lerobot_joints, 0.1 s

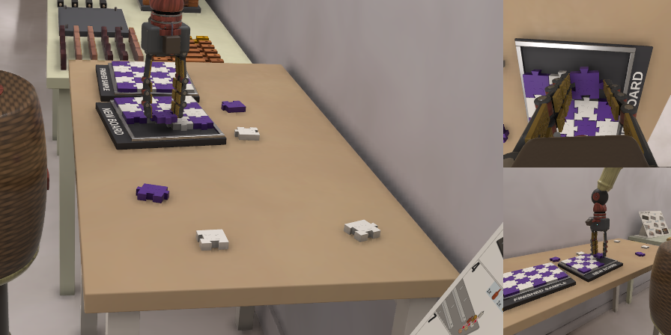R joints -16 4 42 106 -2 28 101, 454 119 67, 0 -2 -100, -99 -12 0, 51. Torso joints 272. Base. Camera 59 -1533 659, 32 86 -39, 95 -31 9
{"j1.pos": -16.1, "j2.pos": 4.2, "j3.pos": 41.7, "j4.pos": 106.1, "j5.pos": -2.0, "j6.pos": 27.8, "j7.pos": 101.0, "grip.pos": 39, "t1.pos": 272.5, "forward.pos": 0.0, "left.pos": 0.0, "turn_left.pos": 0.0}

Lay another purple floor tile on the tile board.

{"j1.pos": -17.4, "j2.pos": 4.6, "j3.pos": 41.9, "j4.pos": 106.0, "j5.pos": 0.3, "j6.pos": 27.4, "j7.pos": 105.3, "grip.pos": 35, "t1.pos": 272.5, "forward.pos": 0.0, "left.pos": -0.1, "turn_left.pos": 0.0}
